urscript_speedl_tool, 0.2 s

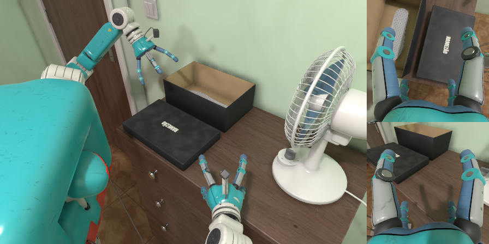R 68 555 424, 7 24 97, 72 67 -21, 126, tips 0 -73 123, 72 0 123, 0 72 123, -72 0 123. L -118 473 836, 51 79 -34, 16 -48 -86, 126, tips 0 73 123, 73 0 123, 0 -73 123, -72 0 123. Camera 673, -4 65 76, 100 6 0

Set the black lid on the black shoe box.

speedl(in_tool([-0.052, -0.005, 0.140, -0.28, 0.35, 0.20]), a=5) # right
rq_move(0) # right
set_thumb([0.000, 0.000, 0.000]) # right
set_index([0.000, 0.000, 0.000]) # right
set_middle([0.000, 0.000, 0.000]) # right
set_ring([0.000, 0.000, 0.000]) # right
speedl(in_tool([-0.240, 0.004, -0.054, -0.60, 0.23, 0.50]), a=5) # left
rq_move(0) # left
set_thumb([0.000, 0.000, 0.000]) # left
set_index([0.000, 0.000, 0.000]) # left
set_middle([0.000, 0.000, 0.000]) # left
set_ring([0.000, 0.000, 0.000]) # left
